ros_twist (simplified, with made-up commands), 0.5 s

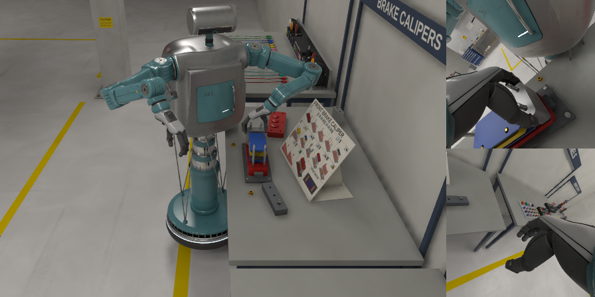R 578 -392 318, 0 0 -100, 98 17 0, 59, tips 15 10 125, 24 84 125, 6 84 125. L 309 121 117, 0 0 -100, 48 88 0, 78, tips 15 0 124, 23 -93 126, 6 -93 125. Base. Camera 1712 -849 1074, -74 42 -53, 49 87 1

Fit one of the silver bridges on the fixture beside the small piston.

right_twist: {linear: {x: 0.000, y: 0.000, z: 0.000}, angular: {x: 0.00, y: 0.00, z: 0.00}}
right_gripper: {position: 0.059}
right_thumb: {thumb_x: 0.000, thumb_y: 0.000, thumb_z: 0.000}
right_index: {index_x: 0.000, index_y: 0.000, index_z: 0.000}
right_middle: {middle_x: 0.000, middle_y: 0.000, middle_z: 0.000}
left_twist: {linear: {x: 0.000, y: 0.001, z: -0.006}, angular: {x: 0.00, y: 0.00, z: 0.00}}
left_gripper: {position: 0.080}
left_thumb: {thumb_x: -0.002, thumb_y: 0.064, thumb_z: 0.004}
left_index: {index_x: 0.002, index_y: -0.035, index_z: -0.002}
left_middle: {middle_x: 0.001, middle_y: -0.034, middle_z: 0.004}
cmd_vel: {linear: {x: 0.000, y: 0.000}, angular: {z: 0.000}}
